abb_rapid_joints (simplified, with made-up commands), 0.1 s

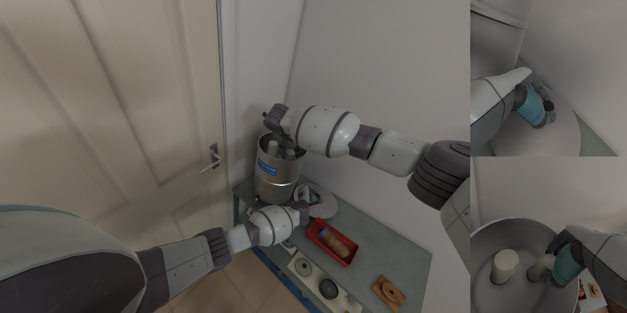R joints 88 11 -95 76 49 -97 115, 774 50 318, 1 0 -100, 67 -74 1, 45, tips 22 25 153, 31 91 155, 6 89 155. L joints 36 1 -48 56 -39 -29 139, 810 -150 43, 52 -67 -54, -79 -61 0, 11, tips 22 -36 153, 23 -80 154, 9 -56 78. Torso joints 570. Base. Camera 101 34 857, 68 30 -67, 41 -91 0
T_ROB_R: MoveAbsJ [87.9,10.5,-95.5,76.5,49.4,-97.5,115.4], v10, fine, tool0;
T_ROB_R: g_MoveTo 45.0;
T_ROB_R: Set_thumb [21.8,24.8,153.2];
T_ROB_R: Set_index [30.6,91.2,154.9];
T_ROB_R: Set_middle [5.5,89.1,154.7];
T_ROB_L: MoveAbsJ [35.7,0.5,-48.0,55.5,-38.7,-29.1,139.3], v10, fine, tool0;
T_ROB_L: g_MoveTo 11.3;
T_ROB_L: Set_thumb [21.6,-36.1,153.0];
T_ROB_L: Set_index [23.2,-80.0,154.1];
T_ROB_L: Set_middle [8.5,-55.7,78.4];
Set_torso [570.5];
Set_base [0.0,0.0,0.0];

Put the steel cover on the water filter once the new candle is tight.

T_ROB_R: MoveAbsJ [90.0,15.3,-97.9,83.2,47.9,-86.3,101.9], v300, fine, tool0;
T_ROB_R: g_MoveTo 46.8;
T_ROB_R: Set_thumb [21.8,23.4,153.2];
T_ROB_R: Set_index [30.6,93.3,154.9];
T_ROB_R: Set_middle [5.5,91.2,154.7];
T_ROB_L: MoveAbsJ [35.6,0.5,-48.1,55.6,-38.7,-29.2,139.3], v10, fine, tool0;
T_ROB_L: g_MoveTo 0.0;
T_ROB_L: Set_thumb [25.3,-65.1,143.0];
T_ROB_L: Set_index [28.1,-52.0,143.9];
T_ROB_L: Set_middle [8.5,-55.8,78.4];
Set_base [0.0,0.1,0.0];
